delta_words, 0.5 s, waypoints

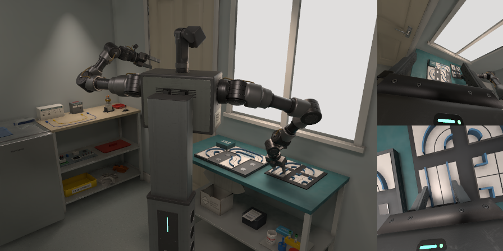R 541 838 1679, 37 85 38, 71 0 -70, 57. L -219 258 2011, 85 36 40, 52 -41 -75, 110. Base. Camera 1690, 0 32 95, 100 0 0

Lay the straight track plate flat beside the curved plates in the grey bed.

R left 2 up 19 away 1 tipaway 0 close 9 L right 0
